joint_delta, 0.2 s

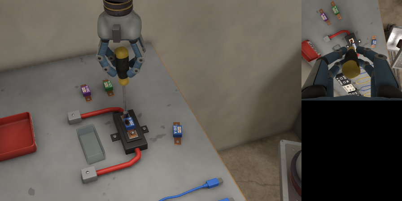R joints 2 17 89 0 74 169, 847 -21 213, 0 0 -100, -99 -16 0, 20, tips 18 -18 147, 18 18 147, -18 19 147, -18 -19 147. Torso joints 307. Base. Camera 643 572 715, 16 -69 -70, -97 -23 0

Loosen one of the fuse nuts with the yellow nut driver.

R500500500500500460493t500504500i500496500m500495500r500505500 B500500500
